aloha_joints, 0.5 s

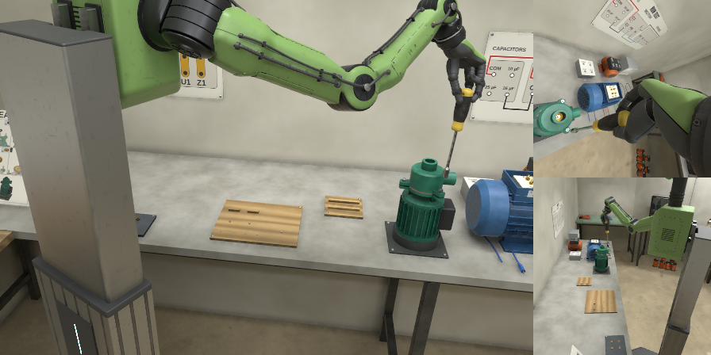R joints 55 31 67 -93 -6, 625 -501 432, -21 -29 -93, 92 -39 -9, 21, tips 14 27 124, 24 64 126, 4 63 125, -10 43 56. Torso joints 923. Base. Camera -530 -760 767, 72 52 -46, 60 -80 2
[0.957, 0.543, 1.165, -1.615, -0.097, 0.22, 0.014, 0.027, 0.124, 0.024, 0.064, 0.126, 0.004, 0.063, 0.125, -0.010, 0.043, 0.056, 0.923, 0.000, 0.000, 0.000]

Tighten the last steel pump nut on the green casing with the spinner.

[1.017, 0.514, 0.978, -1.523, -0.190, 0.06, 0.017, 0.067, 0.106, 0.021, 0.041, 0.116, 0.006, 0.046, 0.117, -0.010, 0.043, 0.056, 0.924, 0.000, 0.000, 0.000]
